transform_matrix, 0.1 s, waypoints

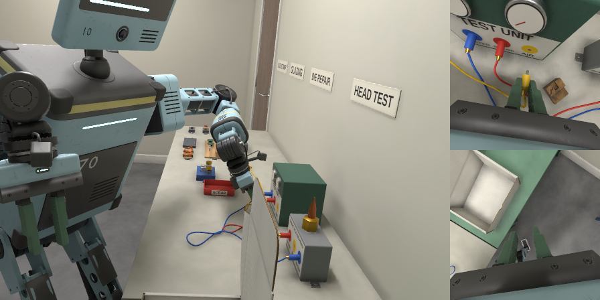R 397 -339 1070, 25 -5 -97, -19 -98 0, 28. L 388 413 867, 40 29 -87, 57 -82 -1, 13. Base. Camera 848 -629 1367, -48 83 -28, 85 51 8
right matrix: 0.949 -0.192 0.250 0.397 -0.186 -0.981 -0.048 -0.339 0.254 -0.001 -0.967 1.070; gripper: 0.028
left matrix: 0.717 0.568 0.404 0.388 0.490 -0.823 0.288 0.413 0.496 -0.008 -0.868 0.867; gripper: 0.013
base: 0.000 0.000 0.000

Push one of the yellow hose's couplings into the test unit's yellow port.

right matrix: 0.949 -0.191 0.253 0.397 -0.185 -0.982 -0.048 -0.339 0.257 -0.001 -0.966 1.070; gripper: 0.029
left matrix: 0.714 0.571 0.405 0.393 0.494 -0.821 0.286 0.417 0.496 -0.004 -0.868 0.857; gripper: 0.000
